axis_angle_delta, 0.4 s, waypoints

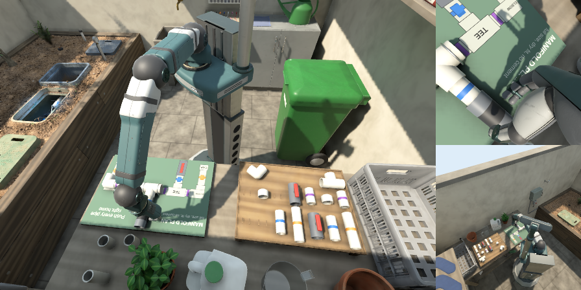R 592 300 958, 41 -44 -80, -55 58 -60, 48, tips 15 15 124, 23 79 125, 6 79 125. Base. Camera 537 697 1732, -39 -47 -79, -75 67 -2

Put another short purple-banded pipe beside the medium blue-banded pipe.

position: 0.5 0.6 1.1; gripper: 4.9; thumb: 0.0 -0.1 0.0; index: 0.0 0.1 0.0; middle: 0.0 0.0 0.0
